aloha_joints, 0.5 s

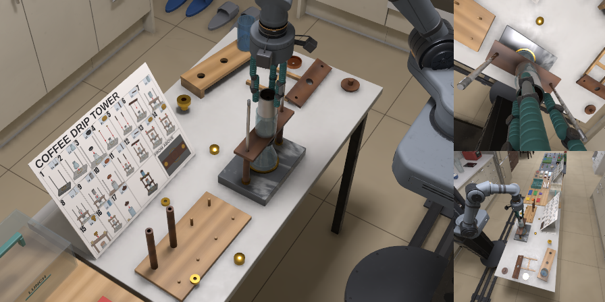R joints 34 -76 28 84 -23 81 -56, 488 170 277, 1 0 -100, 96 -27 1, 46. Torso joints 770. Base. Camera -74 1192 1369, 37 -55 -74, -83 -56 0
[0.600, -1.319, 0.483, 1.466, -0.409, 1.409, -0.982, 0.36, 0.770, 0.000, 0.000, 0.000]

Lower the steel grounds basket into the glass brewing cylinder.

[0.623, -1.343, 0.513, 1.497, -0.380, 1.332, -0.954, 0.33, 0.770, 0.000, 0.000, 0.000]
